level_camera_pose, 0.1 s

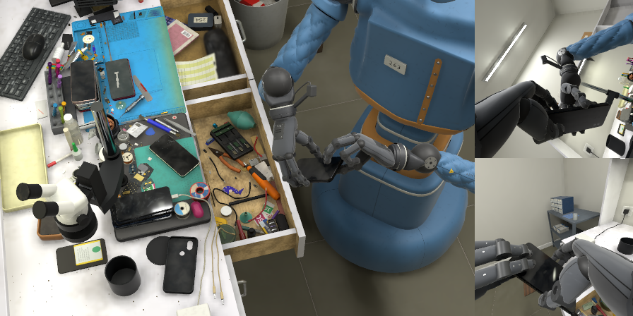R 132 1469 916, 61 73 -32, -49 3 -87, 67, tips 16 5 124, 27 89 125, 6 88 125, -14 43 56. L 184 1431 904, -87 34 -36, 47 80 -37, 26, tips 17 -25 124, 25 -68 124, 6 -68 125, -13 -40 66. Camera 1709, -2 84 54, 100 3 0
R533867479561573468451503413067t500500500i500500500m500500500r500500500 L546858476413534464547580463026t500500500i500500500m500500500r500500500

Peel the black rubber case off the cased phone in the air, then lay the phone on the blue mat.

R529870479561573468451503413053t502522499i499488500m500489499 L547858476413534464547580463026
